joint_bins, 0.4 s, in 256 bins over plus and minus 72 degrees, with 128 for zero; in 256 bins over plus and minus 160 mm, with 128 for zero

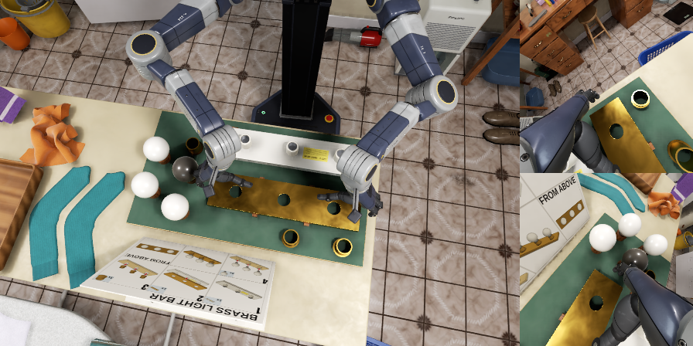R joints 27 90 -92 69 79 -94 137, 582 -166 987, 10 41 -91, -5 -91 -42, 96, tips 15 -36 107, 21 129 107, 4 131 108, -13 131 104, -30 124 85. L joints 22 75 -68 64 54 -105 122, 601 165 986, 6 -43 -90, -5 -90 42, 96, tips 15 36 106, 21 -130 107, 4 -131 108, -13 -131 104, -30 -124 85. Torso joints 614. Base. Camera 841 16 1895, -32 -10 -94, -13 99 -6

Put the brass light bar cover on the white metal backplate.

128 121 125 126 122 134 128 255 128 128 128 128 128 128 128 128 128 128 128 128 128 128 128 128 121 126 127 124 134 128 255 128 128 128 128 128 128 128 128 128 128 128 128 128 128 128 128 128 128 128
